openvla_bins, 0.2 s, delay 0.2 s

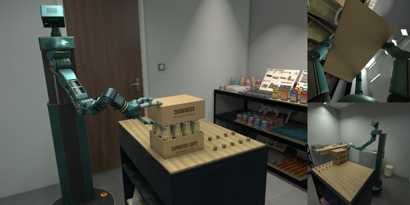R 4 28 1128, 91 -6 40, 2 -98 -19, 122, tips 0 -80 151, 55 32 153, -55 32 153. Base. Camera 534, -5 -97 -22

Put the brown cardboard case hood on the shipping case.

127 140 129 128 128 128 184 128 128 128 128 127 128 128 128 128 128 128 128
